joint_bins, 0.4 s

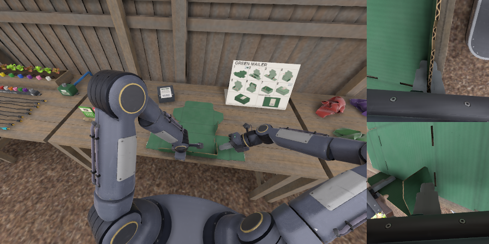R joints 44 46 38 107 -3 40 -11, 436 -143 54, 0 71 -71, -1 -71 -71, 0. L joints -32 43 -9 123 -56 21 -13, 391 63 20, 22 0 -98, -98 1 -22, 3. Torso joints 492. Base. Head 8 50. Camera 49 9 701, 64 9 -77, 14 -99 0

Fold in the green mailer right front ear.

160 122 136 99 125 175 108 0 128 128 128 128 128 128 128 0 128 128 128 128 128 128
